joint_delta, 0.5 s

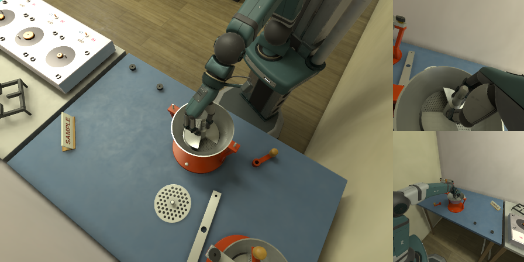R joints -19 11 98 30 28, 606 215 149, 3 31 -95, 100 -6 1, 19, tips 15 29 124, 22 64 125, 4 62 126. Torso joints 474. Camera 799 433 741, -26 -34 -90, -83 56 3

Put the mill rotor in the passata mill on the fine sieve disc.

R473529438556049485t500506499i500497499m500498499
